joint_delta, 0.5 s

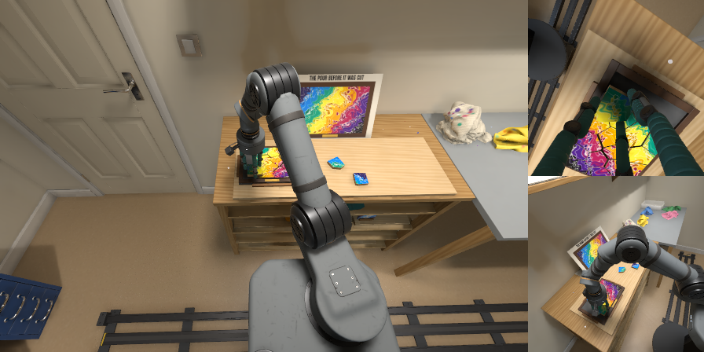R joints -15 -8 46 98 -12 42 31, 574 197 76, -1 -1 -100, 30 95 -1, 54. Torso joints 811. Base. Camera 12 169 814, 58 -2 -82, -3 -100 0

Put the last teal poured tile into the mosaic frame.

R501500500501502499498494 B500524500
